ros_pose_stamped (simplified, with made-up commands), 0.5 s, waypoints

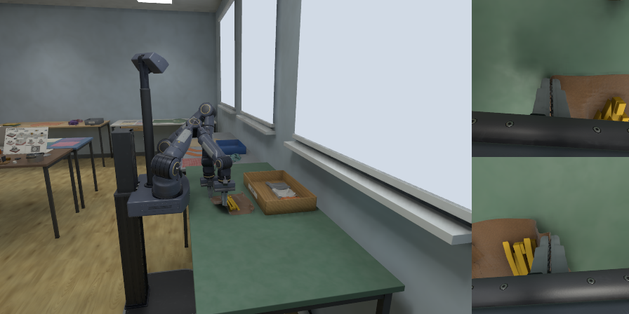R 356 -177 66, 0 0 -100, -100 -1 0, 2. L 307 68 13, 5 0 -100, 100 1 5, 2. Base. Camera 144 -1588 688, 19 95 -25, 98 -19 0
right_pose: {position: {x: 0.3562, y: -0.1767, z: 0.0663}, orientation: {x: 0.710, y: -0.704, z: 0.001, w: 0.002}}
right_gripper: {position: 0.0019}
left_pose: {position: {x: 0.3067, y: 0.0677, z: 0.0131}, orientation: {x: 0.705, y: 0.709, z: 0.017, w: 0.016}}
left_gripper: {position: 0.0018}
base: {forward: 0.0000, left: 0.0000, turn_left: 0.000}

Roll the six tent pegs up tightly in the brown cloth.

right_pose: {position: {x: 0.3561, y: -0.1765, z: 0.0668}, orientation: {x: 0.710, y: -0.704, z: -0.001, w: -0.002}}
right_gripper: {position: 0.0000}
left_pose: {position: {x: 0.3090, y: 0.0691, z: 0.0275}, orientation: {x: 0.703, y: 0.712, z: 0.009, w: 0.008}}
left_gripper: {position: 0.0000}
